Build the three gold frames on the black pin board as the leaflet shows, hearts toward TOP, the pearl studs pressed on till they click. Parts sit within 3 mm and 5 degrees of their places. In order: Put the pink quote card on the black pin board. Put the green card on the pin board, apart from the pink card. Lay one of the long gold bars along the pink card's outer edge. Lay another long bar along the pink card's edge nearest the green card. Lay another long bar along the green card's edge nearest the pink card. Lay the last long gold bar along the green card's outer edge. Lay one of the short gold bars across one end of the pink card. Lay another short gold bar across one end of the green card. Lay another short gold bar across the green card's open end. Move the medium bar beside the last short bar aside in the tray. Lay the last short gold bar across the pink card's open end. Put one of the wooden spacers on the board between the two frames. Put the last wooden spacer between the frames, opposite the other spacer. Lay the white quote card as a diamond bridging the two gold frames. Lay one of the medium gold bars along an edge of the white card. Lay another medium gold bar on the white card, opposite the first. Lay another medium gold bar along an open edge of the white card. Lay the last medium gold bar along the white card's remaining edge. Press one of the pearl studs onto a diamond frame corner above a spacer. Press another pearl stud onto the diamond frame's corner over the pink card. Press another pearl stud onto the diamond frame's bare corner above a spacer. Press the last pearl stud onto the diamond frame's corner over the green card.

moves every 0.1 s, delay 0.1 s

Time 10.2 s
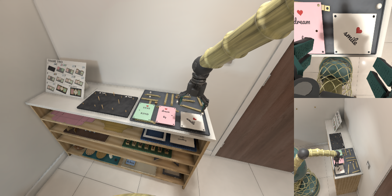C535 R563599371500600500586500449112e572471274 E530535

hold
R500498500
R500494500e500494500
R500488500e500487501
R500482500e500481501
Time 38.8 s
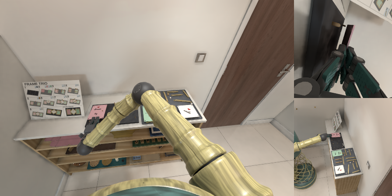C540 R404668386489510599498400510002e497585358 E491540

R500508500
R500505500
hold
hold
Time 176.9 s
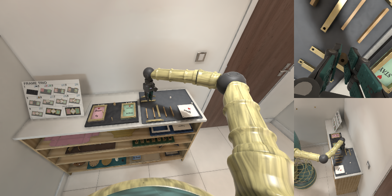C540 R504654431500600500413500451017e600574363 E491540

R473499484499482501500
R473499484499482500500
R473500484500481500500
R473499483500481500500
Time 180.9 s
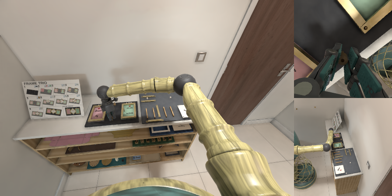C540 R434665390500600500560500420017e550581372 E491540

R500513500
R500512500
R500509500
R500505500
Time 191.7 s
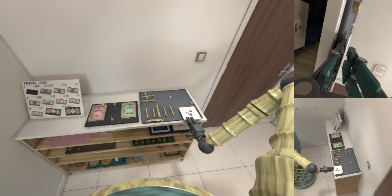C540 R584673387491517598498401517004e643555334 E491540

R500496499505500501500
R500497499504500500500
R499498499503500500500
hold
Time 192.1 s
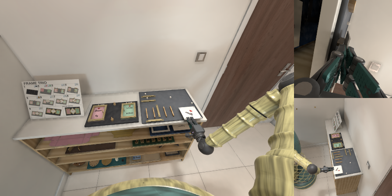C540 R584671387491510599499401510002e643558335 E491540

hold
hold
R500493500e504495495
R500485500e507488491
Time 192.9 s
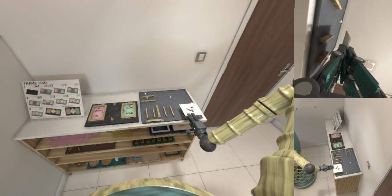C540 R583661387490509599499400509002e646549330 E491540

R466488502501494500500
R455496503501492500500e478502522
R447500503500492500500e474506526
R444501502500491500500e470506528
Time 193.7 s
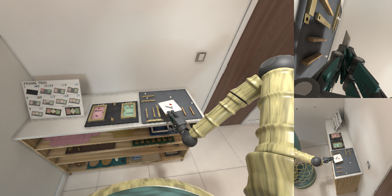C540 R542655389468509594497400508002e626548347 E491540

R443501502500490499500e462503522
R444500502500491499500e462502520
R444500502500491500500e460502519
R444501502500490500500e461501517
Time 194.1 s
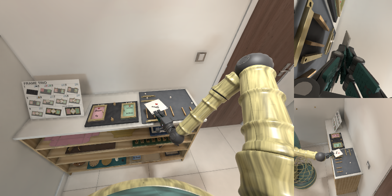C540 R517656391455509589495400507002e609550357 E491540

R445501502500490500500e464503514
R446500502500491500500e462501513
R445501502500491500500e461501512
R444501502500491500500e462500511
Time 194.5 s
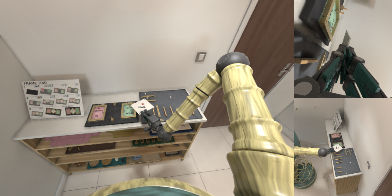C540 R493656392443508582495400506002e591551364 E491540

R444501502500490500500e463500509
R445500502500490500500e464500507
R445501502500491500500e464502506
R445501502500491500500e464502505
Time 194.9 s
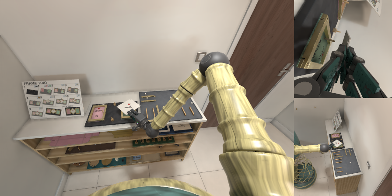C540 R468657393432508573494400506002e575552368 E491540

R447501502500491500500e466501504
R452501502500492499500e468502502
R464503502500494499500
R476506502499496500500
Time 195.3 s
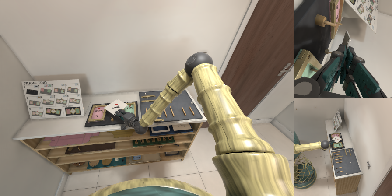C540 R446657394424509564493400505002e559554370 E491540

R489508501
R497509500500499500500
R500506499
hold
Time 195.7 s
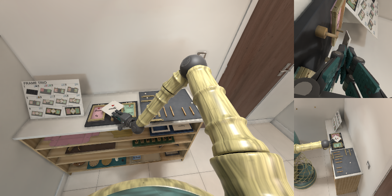C540 R442661394422509562493400505002e554556370 E491540

hold
R501499501
hold
hold
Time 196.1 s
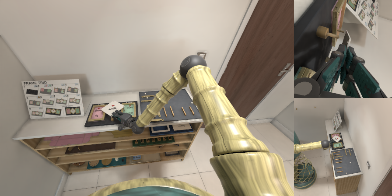C540 R442661395422509562493400505002e554557370 E491540

R500500499
R501500499
hold
hold
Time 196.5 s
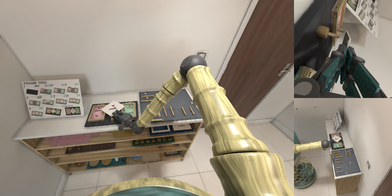C540 R442661394422509562493400505002e554557370 E491540

hold
R498501500
R497502500501501500500
R497502499
R498502499500501500500
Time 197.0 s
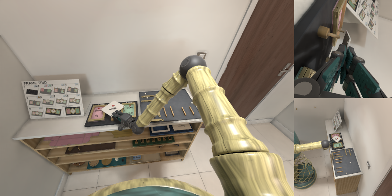C540 R442661394422509562493400505002e553557370 E491540

R499502500
R500503500
R500505500e501507501
R500507500e500509501
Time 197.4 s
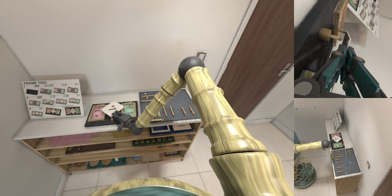C540 R441662394423509563493400505002e552558370 E491540

R500507500e500508501
R500506499
R500503499
hold
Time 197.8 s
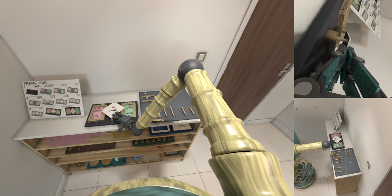C540 R441666394423509563493400505002e552562371 E491540

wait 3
R499500500
hold
hold
R500498499500500500510
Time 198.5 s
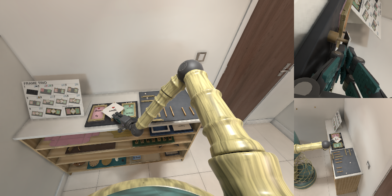C540 R441666394423509563493400505002e552562371 E491540

R500496499500500500507
R501497499499500499500
R502500499497500496500
R504501498495499493500
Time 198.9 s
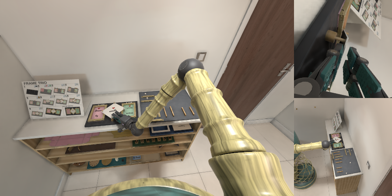C540 R441665394423511563491401506013e552561371 E491540

R506500497494499492500
R507499496495499494500
R508500494496499496500
R509498494
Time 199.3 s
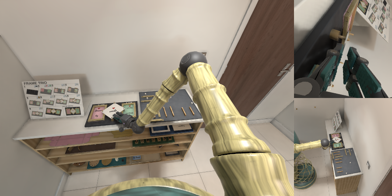C540 R444666393424523561482403513013e552553370 E491540

R508493494
R505483496e509485497
R502474500499501500512e510478495
R503476505495502500500
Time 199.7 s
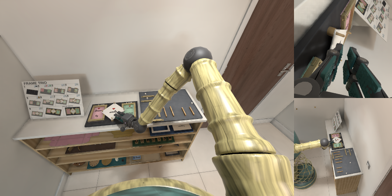C540 R447660391424524561481403515013e555548368 E491540

R506483510492503500500
R509490516488504500500
R511496519484505500500
R512499520482506501500
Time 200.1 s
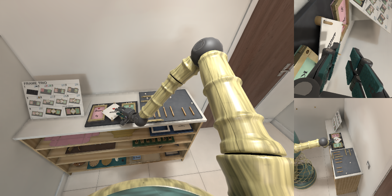C540 R450654396427533560482406530025e561538366 E491540

R512500520482507501500e520492495
R511501517483508502500
R510500516484509503500
R508500514485509504500
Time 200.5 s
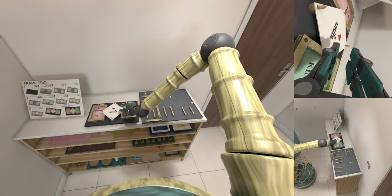C540 R455654404433547558490417555025e569534364 E491540

R508501512485510505500
R508501511485511505500
R507500511486511505500
R505500510486511505500
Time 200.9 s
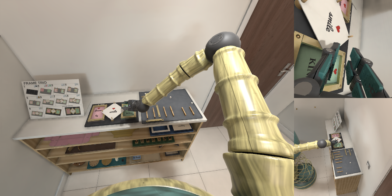C540 R459654410438555556506432573025e572533363 E491540

R505500509486511506500
R506500509487512506500e506501500
R506501509487512506500
R505501508487512506500
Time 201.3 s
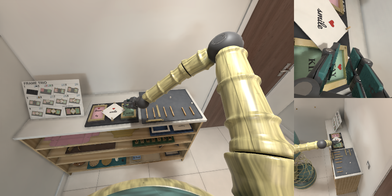C540 R461655414442561555525449582025e575533362 E491540

R504501507487512506500
R504500508487512506500
R505500507487512506500
R505500507488513506500
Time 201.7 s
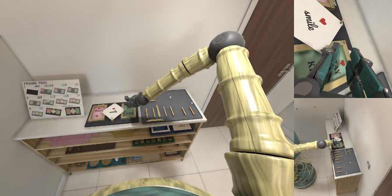C540 R463655417446565553543467584025e576532362 E491540

R504500507488513506500
R504500507488512506500
R504500507488513506500
R505500507488513506500
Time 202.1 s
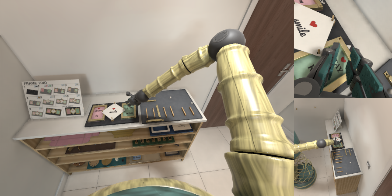C540 R466656420449570550563490577025e575531362 E491540

R505500507488513505500e494493498
R505500507488514505500e492493498
R504500508488514506500e490492498
R504500508489514506500
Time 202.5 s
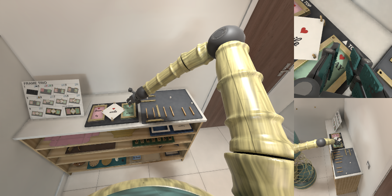C540 R468656424453575546577510563025e572528361 E491540

R505500507489514505500
R505500508489514505500
R504500508489514505500
R504500508489514504500
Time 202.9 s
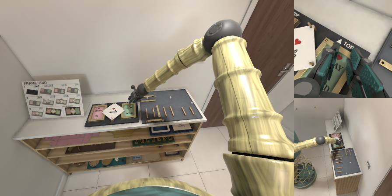C540 R470656427456579543587526542025e567524360 E491540

R505501507490515504500
R505501506491514503500
R505501507491513503500
R504500508491513503500e428476480
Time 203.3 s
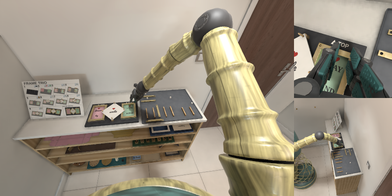C540 R472656431460582540591536518025e554517357 E491540

R503499508492513503500e427482479
R504499507492514502500e432490479
R506500508491515502500e437498481
R507501509491516502500e442504482
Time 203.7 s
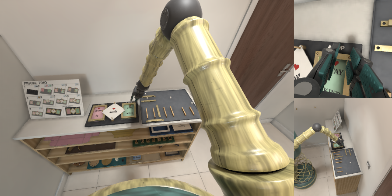C540 R474656434463586536591542493025e525509349 E491540

R505500509491516502500e455507486
R503500509491516502500e470509492
R505500509491517502500e480509496
R506501510491517501500e485509499
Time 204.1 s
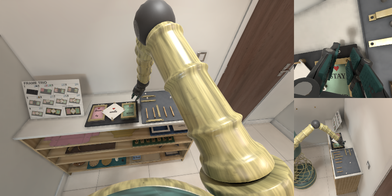C540 R477656438469589532584542466025e506512343 E491540

R506501510491516501500e489510501
R506501510491516501500e491511502
R507501511491517501500e493512503
R507500510493515501500e497509504
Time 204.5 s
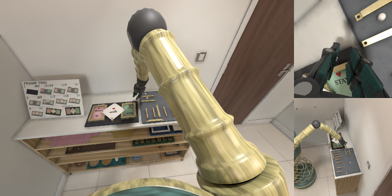C540 R479657442474593527573537443025e501516343 E491540

R504500505496508500500e499505502
R501500501
hold
hold
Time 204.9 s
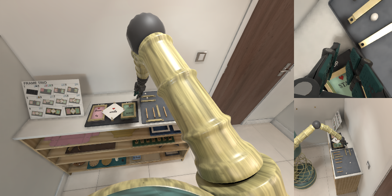C540 R481656445477594524565533431025e500518344 E491540

R503500505497507500500e499505503
R507500511493514499500e499511506
R508501514491516499500e500514507
R508501514491517498500e502516509
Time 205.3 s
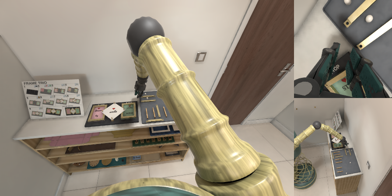C540 R483657448481596520555528421025e500521346 E491540

R510501516492517497500e503517510
R511500517492516496500e504519511
R511501517492516495500e507522513
R511502518492516494500e510525514
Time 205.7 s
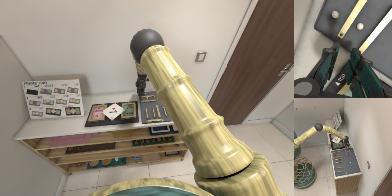C540 R488657455490599511534514407025e501529350 E491540

R511504518493515495500e511527515
R510506516494513495500e510528514
R507512511496510496500e506527511
R504516506498506498500
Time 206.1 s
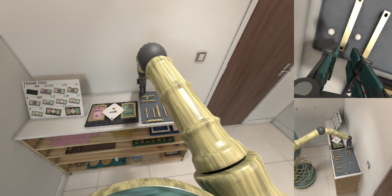C540 R493659462499600502514502401025e505540356 E491540

R501517502499502499500
R500514501
R500508500
R500502500
